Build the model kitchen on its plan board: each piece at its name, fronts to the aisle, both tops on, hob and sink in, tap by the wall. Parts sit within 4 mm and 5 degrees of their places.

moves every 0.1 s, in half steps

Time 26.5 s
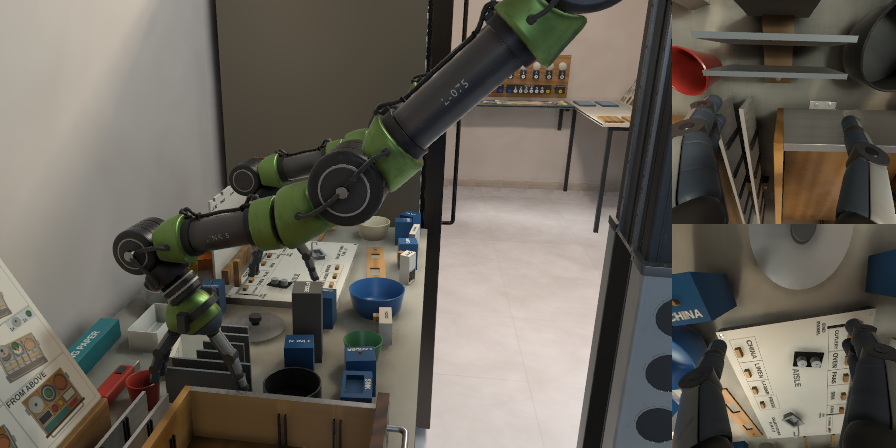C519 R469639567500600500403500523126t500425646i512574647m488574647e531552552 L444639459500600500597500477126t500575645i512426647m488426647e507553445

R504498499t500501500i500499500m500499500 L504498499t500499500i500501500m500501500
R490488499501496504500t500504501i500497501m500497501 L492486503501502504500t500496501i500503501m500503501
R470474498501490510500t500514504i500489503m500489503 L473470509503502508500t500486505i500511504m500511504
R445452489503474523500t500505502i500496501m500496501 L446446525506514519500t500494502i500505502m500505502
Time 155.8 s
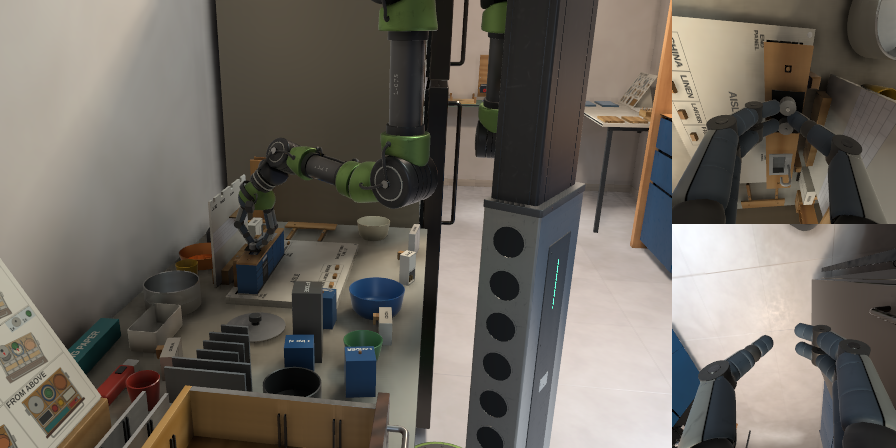C519 R644625710500600500402500518023t500479646i512520647m488520647e603573631 L450630595492600504402491519007t500513645i512488646m488488646e533574529

hold
hold
hold
hold
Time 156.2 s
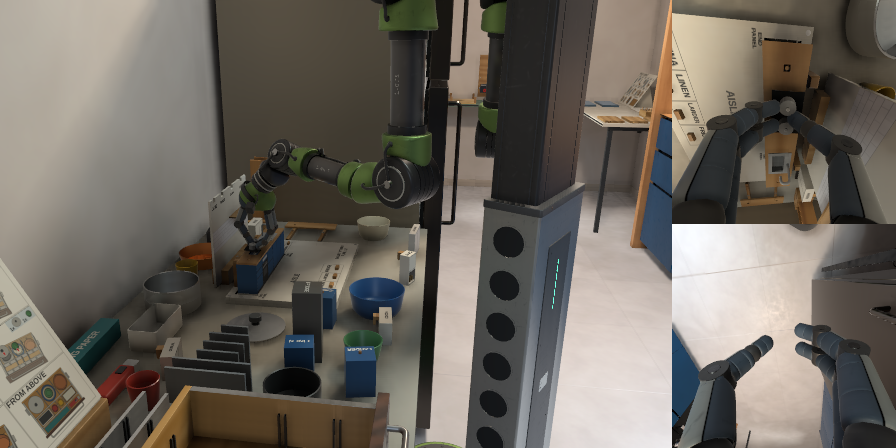C519 R644625710500600500402500518023t500479646i512520647m488520647e603573631 L450630595490599506402489519007t500513645i512488646m488488646e534574529

hold
L500500498
L500504498
L500506498500498500500
L502508498
hold
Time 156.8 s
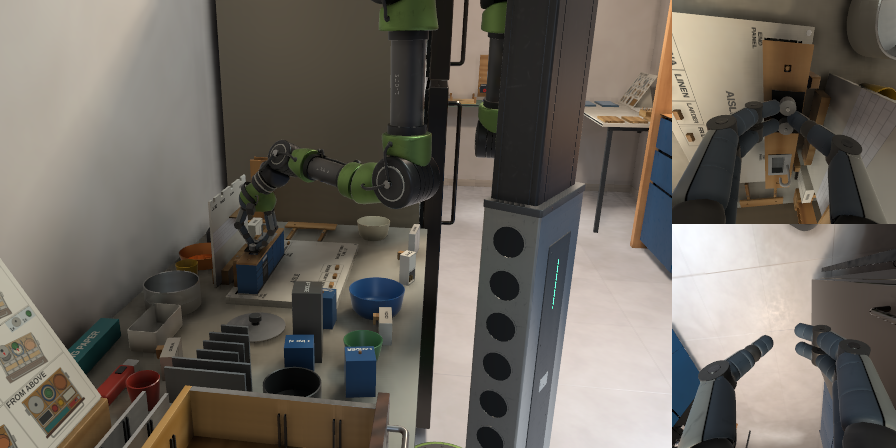C519 R644625710500600500402500518023t500479646i512520647m488520647e603573631 L450631595490599505402489518007t500513645i512488646m488488646e534574529

L502504496
L503500492
L506500489
L505500491498500498500
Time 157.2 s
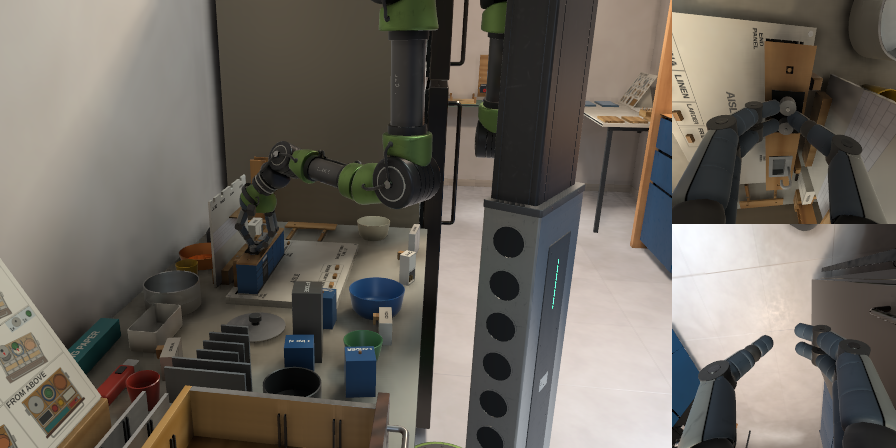C519 R644625710500600500402500518023t500479646i512520647m488520647e603573631 L450631595490599505402489518007t500513645i512488646m488488646e534574528

L503500494495500495500
L498502500491500491500
L496502501488500486500
L496504503486500484500
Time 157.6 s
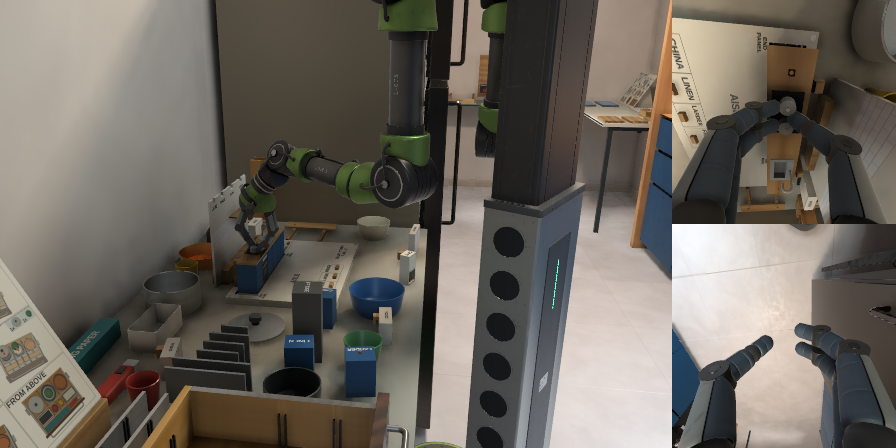C519 R644625710500600500402500518023t500479646i512520647m488520647e603573631 L450632595494600502402494518007t500513645i512488646m488488646e532574530

L496504501488500486500
L498504502491500491500
L498504502
hold
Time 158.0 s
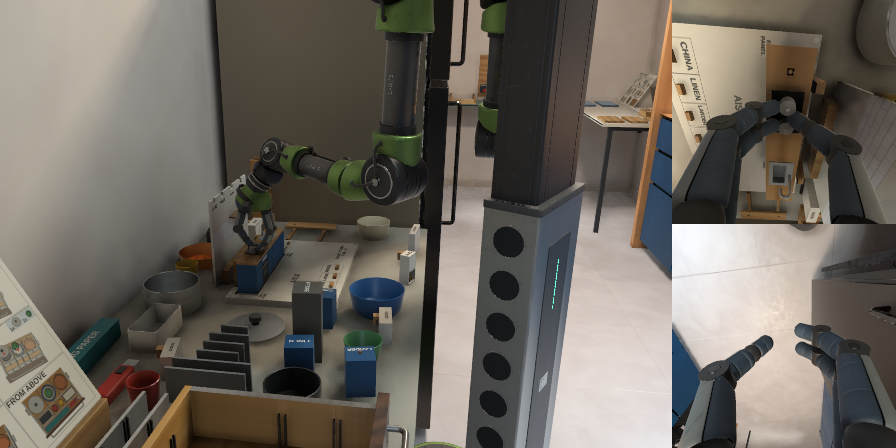C519 R644625710500600500402500518023t500479646i512520647m488520647e603573631 L450632595500600496402501518007t500513645i512488646m488488646e529574534

hold
hold
hold
hold
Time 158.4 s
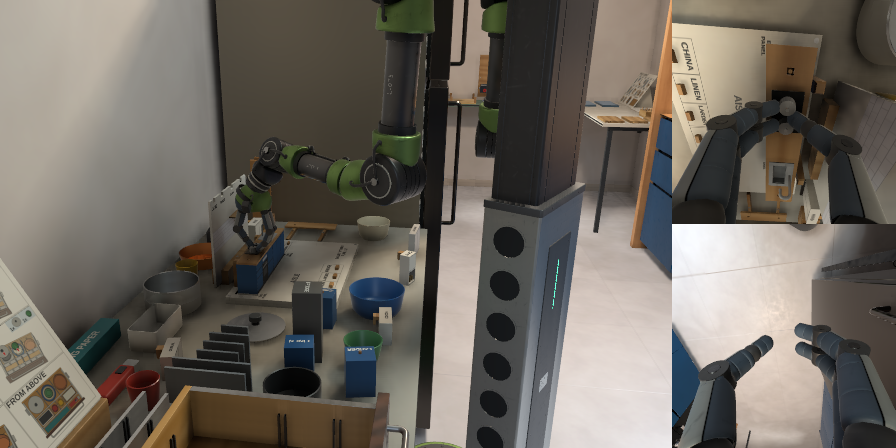C519 R644625710500600500402500518023t500479646i512520647m488520647e603573631 L450632595501600495402501518007t500513645i512488646m488488646e528574534

Lt500497499i500503499m500502499
Lt500501500i500500501m500501500
Lt500502500i500498500m500498500
Lt500503500i500497500m500497500
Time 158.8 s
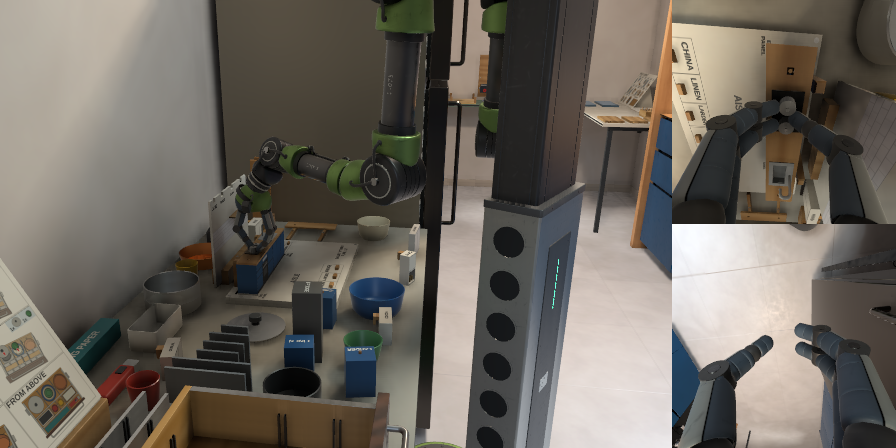C519 R644625710500600500402500518023t500479646i512520647m488520647e603573631 L450632595501600495402501518010t500514645i512487646m488487646e528574535

Lt500503500i500496500m500497500
hold
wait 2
L502490496t500505501i500494501m500496500
L502468496t500507501i500493501
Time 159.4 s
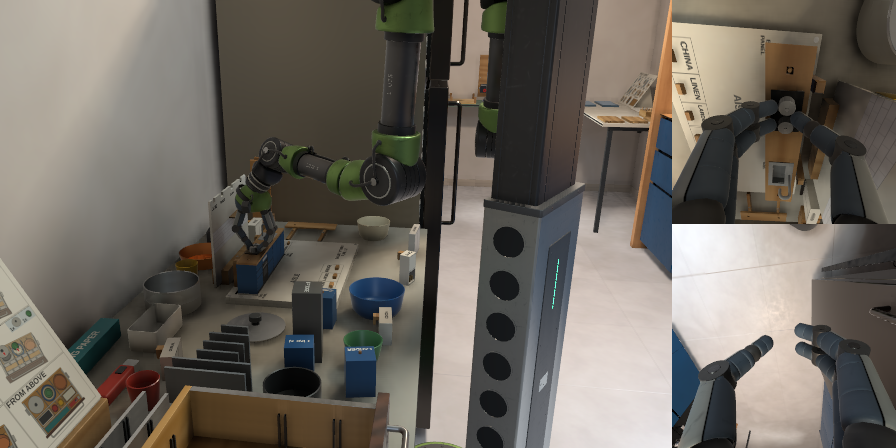C519 R644625710500600500402500518023t500479646i512520647m488520647e603573631 L450632596501600495402502518016t500517645i512484646m488484646e528574534

L500438498m500496500
L500410498t500502500i500499500
L495388505
L486372518t500499500
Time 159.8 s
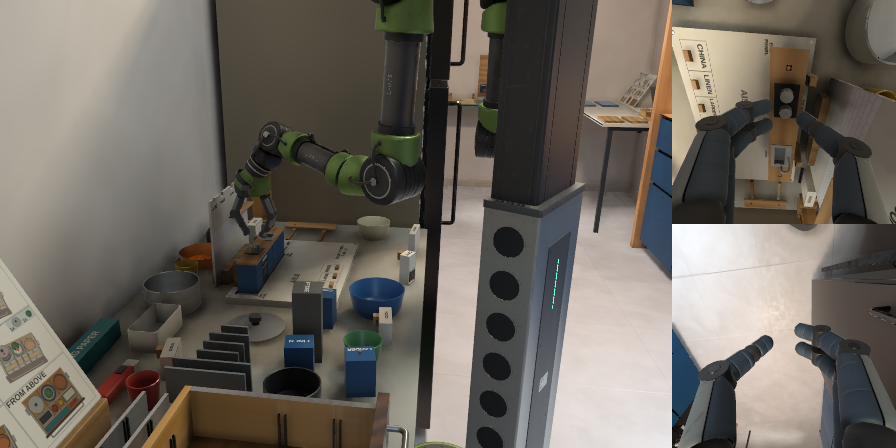C519 R644625710500600500402500518023t500479646i512520647m488520647e603573631 L449620596500600496402501518025t500522645i512479646m488480646e528574535

L468372544502500500500
L450388572
L435408596504498501500t500499500i500501500m500501500
L425424609504498501500t500495499i500504499m500503499
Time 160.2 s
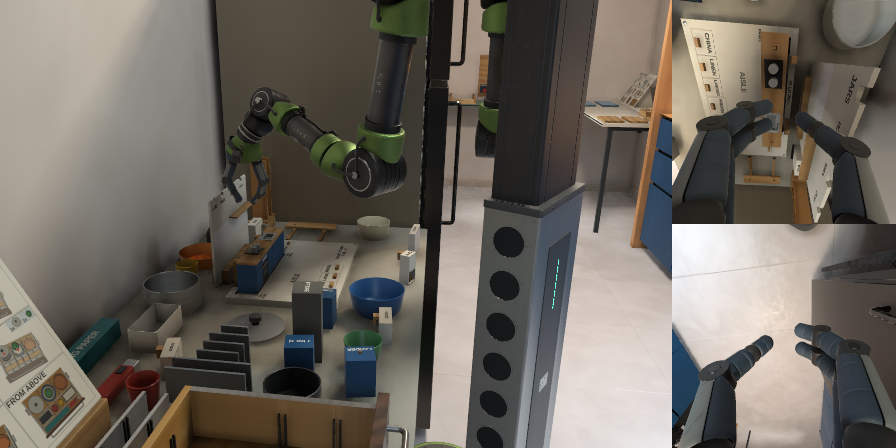C519 R644625710500600500402500518023t500479646i512520647m488520647e603573631 L443602605500600497402501518024t500521645i512480646m488480646e518572545

L423436611506496501500t500499500i500501500m500501500
L428446606t500496499i500503499m500503499
L443466583506498501500t500502501i500499501m500499501
L465492554
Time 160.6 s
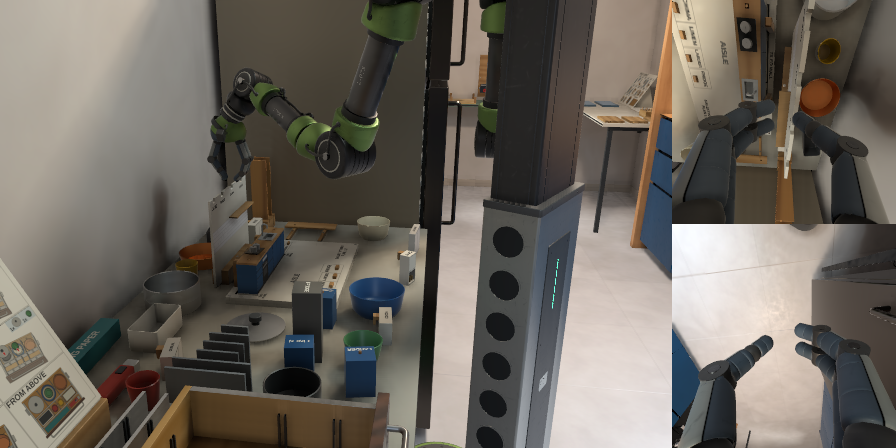C519 R644625711500600500402500518023t500479646i512520647m488520647e603573631 L431594623500600499401500517019t500518645i512482646m488482646e504566560

L483510524
L493516507t500501500
hold
L498506498
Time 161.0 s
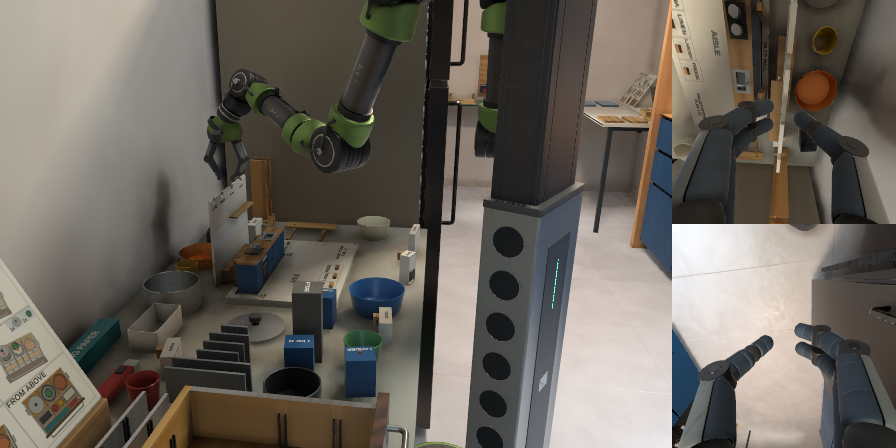C519 R644625710500600500402500518023t500479646i512520647m488520647e603573631 L429595626500600500401500516022t500520646i512480647m488481647e502565562

hold
hold
hold
hold
L502520496
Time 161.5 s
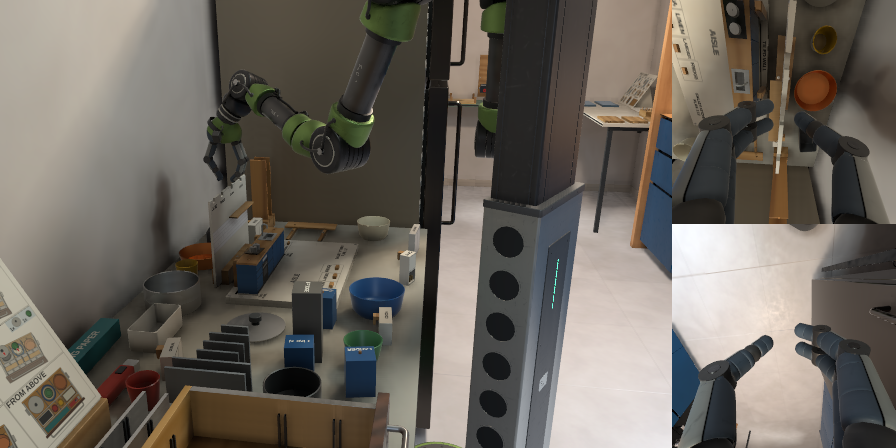C519 R644625710500600500402500518023t500479646i512520647m488520647e603573631 L429596626500600500401500516022t500520645i512480647m488481647e502565562

L502540496
L502560496
L500564498
L500558498
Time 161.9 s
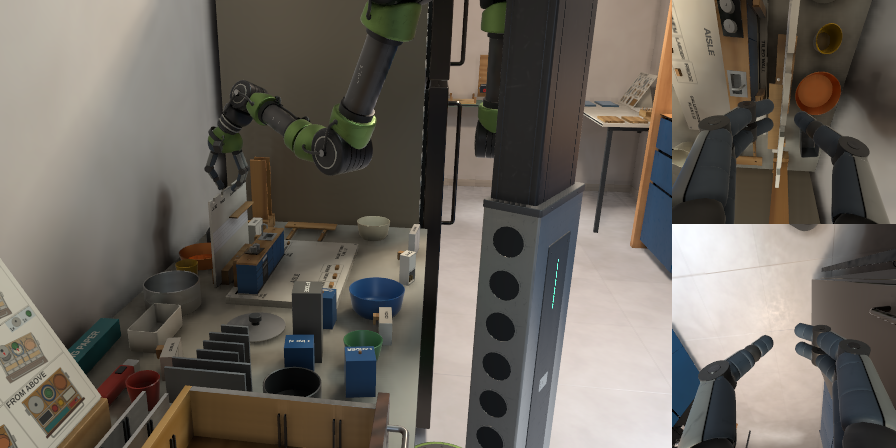C519 R644625710500600500402500518023t500479646i512520647m488520647e603573631 L429603626500600500401500516022t500520645i512480647m488481647e504566561

L501546496
L501530496
hold
hold
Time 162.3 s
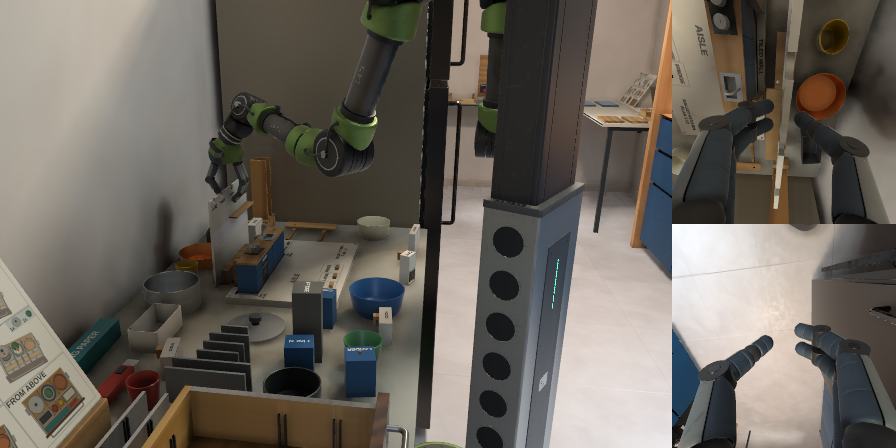C519 R644625710500600500402500518023t500479646i512520647m488520647e603573631 L429609626500600500401500517022t500520645i512480647m488481647e504566560

Lt500496500i500505500m500505500
Lt500495500i500506500
Lt500495500i500506500m500506500
Lt500495500i500506500m500506500
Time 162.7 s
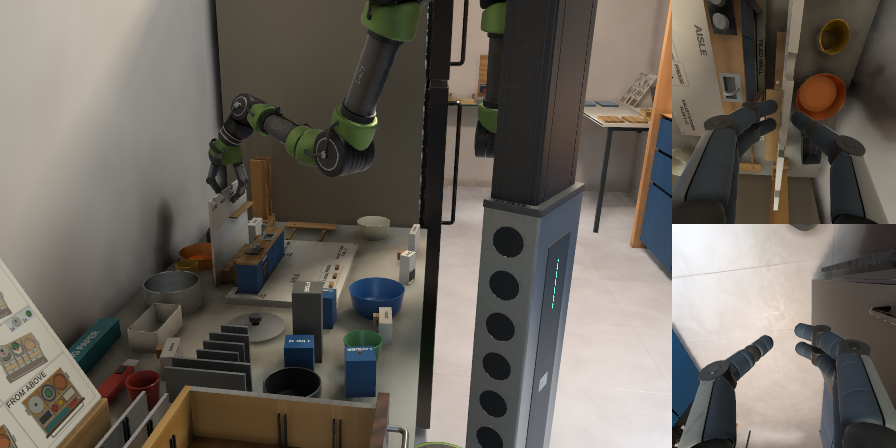C519 R644625710500600500402500518023t500479646i512520647m488520647e603573631 L429609626500600500401500516014t500516645i512485647m488485647e504566560

Lt500495500i500506500m500506500
Lt500495500i500506500m500506500
Lt500495500i500506500m500506500
Lt500499500i500504500m500503500
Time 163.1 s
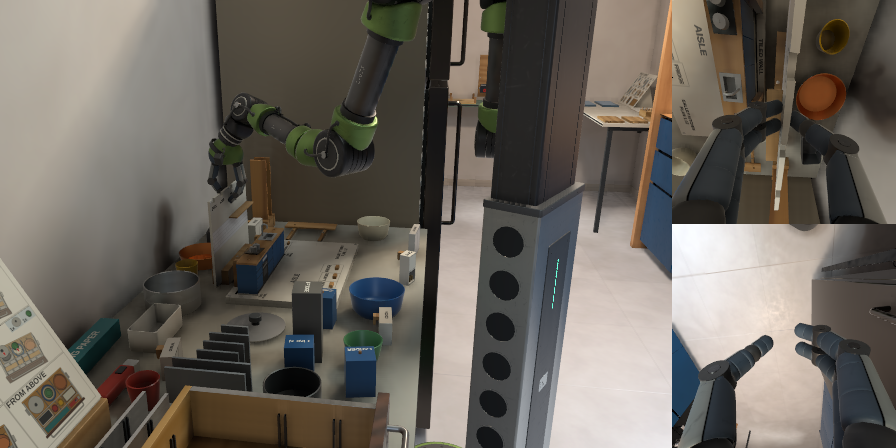C519 R644625710500600500402500518023t500479646i512520647m488520647e603573631 L429609626500600500401500516003t500511646i512491648m488491648e504566560

Lt500491495i500508496m500508496
Lt500481489i500515492m500514492
L500496498t500474485i500520489m500519489
L500486498t500476486i500519490
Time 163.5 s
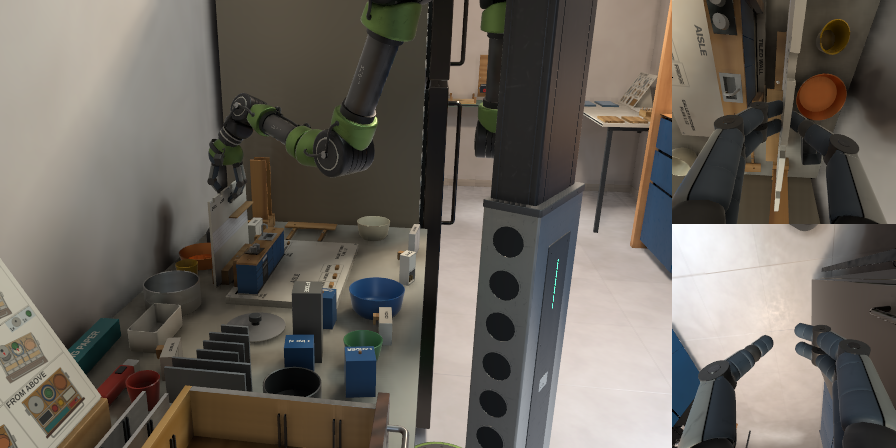C519 R644625710500600500402500518023t500479646i512520647m488520647e603573631 L429610626500600500401500516000t500510644i512493647m488493646e504566560

L500472498
L500454498i500519490
L500442498t500477487
L500438498
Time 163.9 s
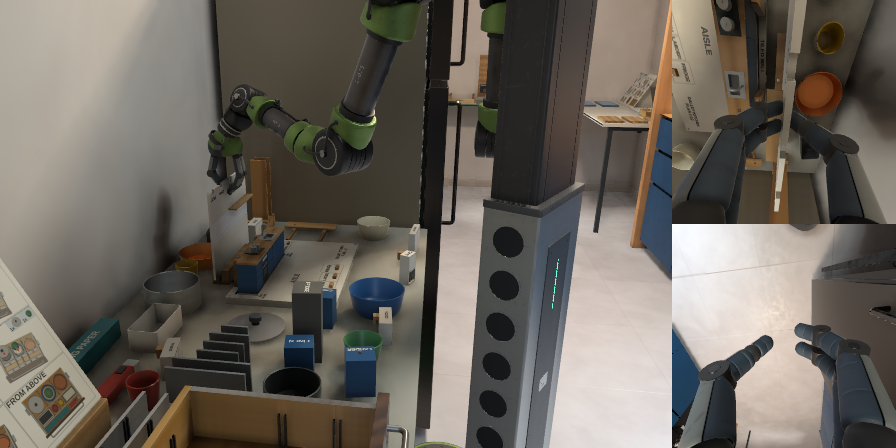C519 R644625710500600500402500518023t500479646i512520647m488520647e603573631 L429603626500600500401500516000t500510644i512493647m488493646e504566561

L501446496
L501460496
L501476496500498500500
hold
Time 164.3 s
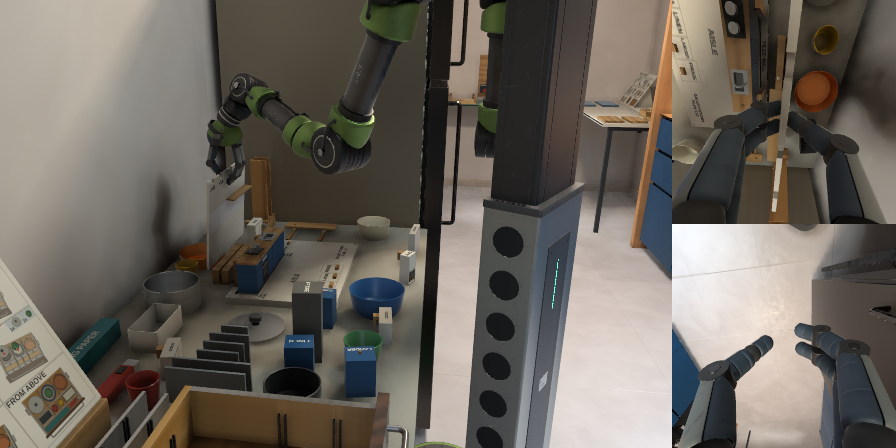C519 R644625710500600500402500518023t500479646i512520647m488520647e603573631 L429597626500600500401500516000t500509644i512493647m488492646e503565562

hold
hold
hold
L505476495
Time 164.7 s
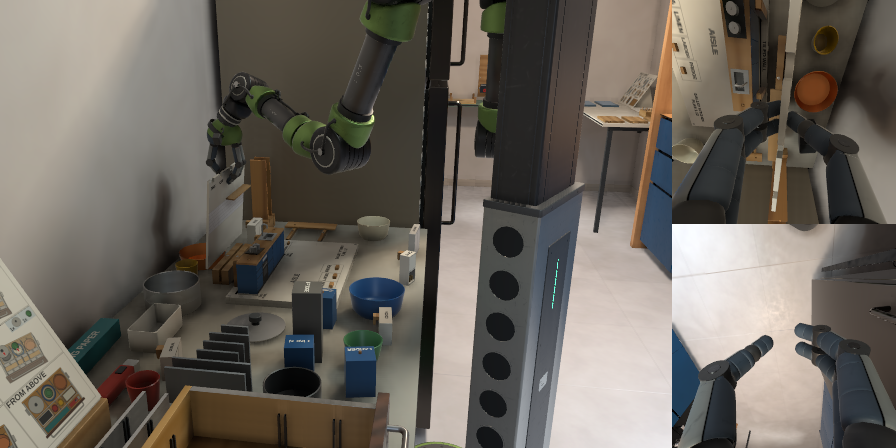C519 R644625710500600500402500518023t500479646i512520647m488520647e603573631 L429597626500600500401500516000t500509644i512493647m488492646e503565562

L510458487500500498500
L529440463499500494500
L550436440499500490500
L566442424498500486500
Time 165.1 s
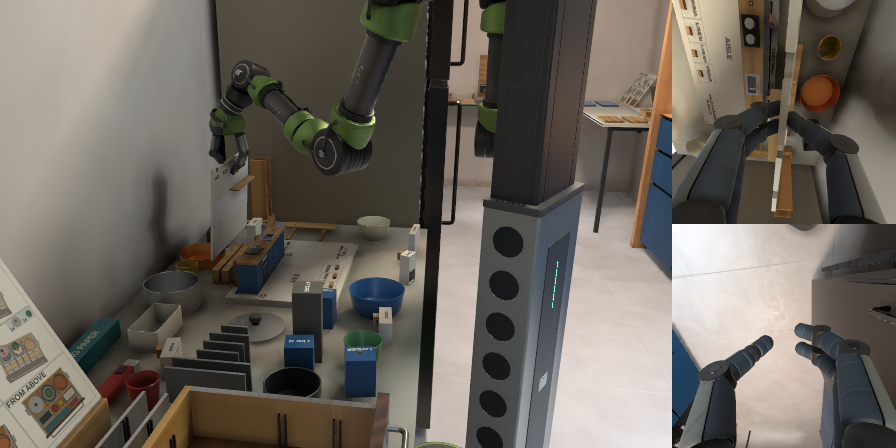C519 R644625711500600500402500518023t500479646i512520647m488520647e603573631 L433588621503600500401503516000t500509644i512493647m488492646e503566561

L569456420498500486500
L554484438
L537510462
L518518484
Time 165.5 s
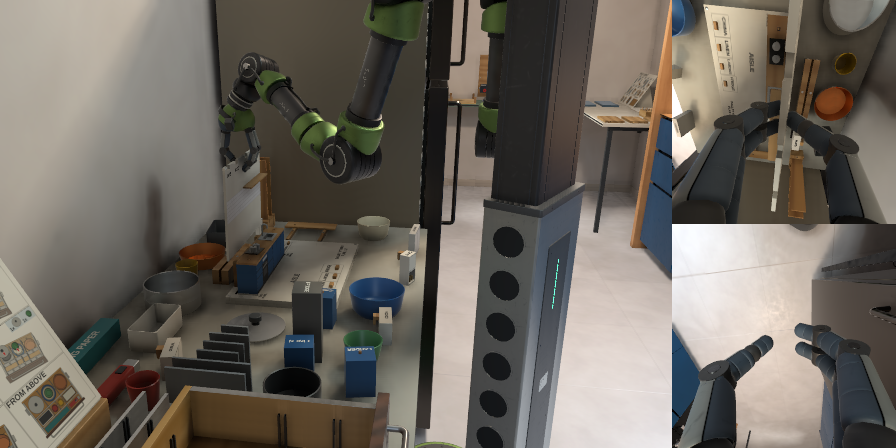C519 R644625710500600500402500518023t500479646i512520647m488520647e603573631 L442586612508600499402508515000t500509644i512493647m488492646e508569555

L509514493
hold
L502502496t500478488i500520489m500519490
hold
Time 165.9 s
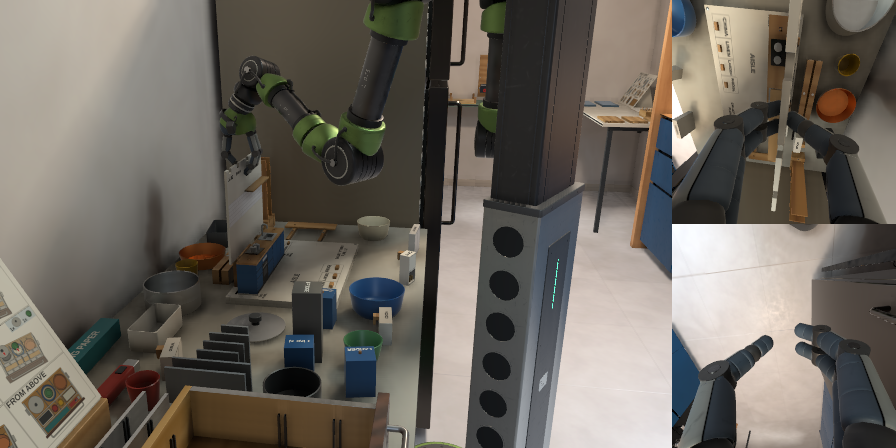C519 R644625711500600500402500518023t500479646i512520647m488520647e603573631 L442588612509600499402509516000t500509644i512493647m488492646e509569554

hold
hold
L504498497500500498500
L508500497499500496500
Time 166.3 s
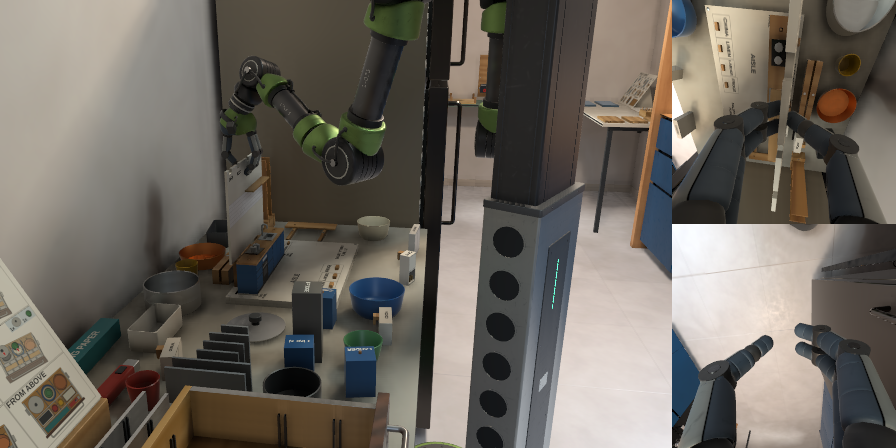C519 R644625710500600500402500518023t500479646i512520647m488520647e603573631 L443588612509600499402509516000t500509644i512493647m488492646e509569554

L513500496
L515500496
L513500496
L509502495
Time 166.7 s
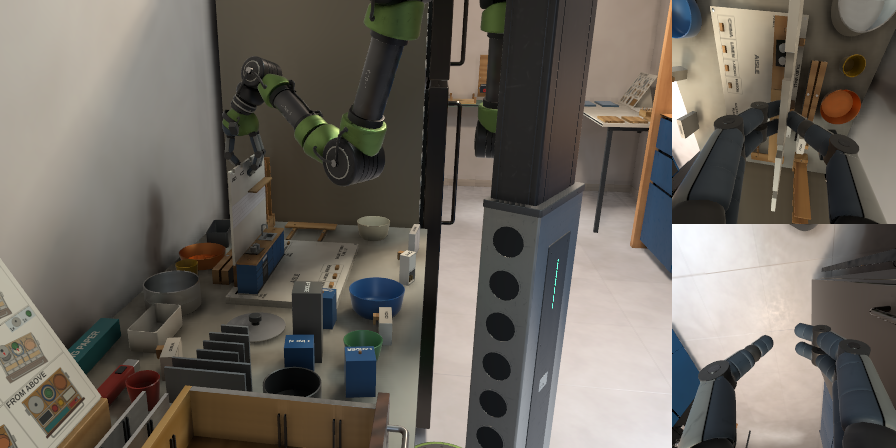C519 R644625710500600500402500518023t500479646i512520647m488520647e603573631 L445588612510599498402510515000t500509644i512493647m488492646e510569554

L502506496
L501512496
L496518498
L496526498
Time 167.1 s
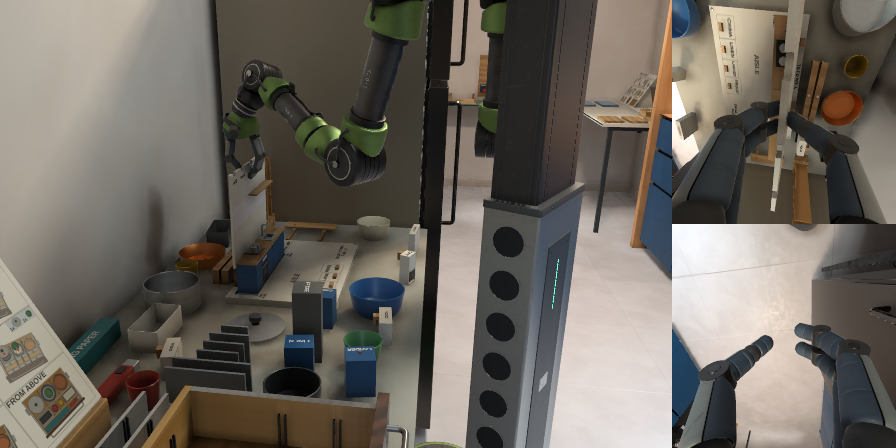C519 R644625710500600500402500518023t500479646i512520647m488520647e603573631 L445591612510599498402511515000t500509644i512493647m488492646e510570553

L497534496502500500500
L499540496
L501546494504500501500
L501546496
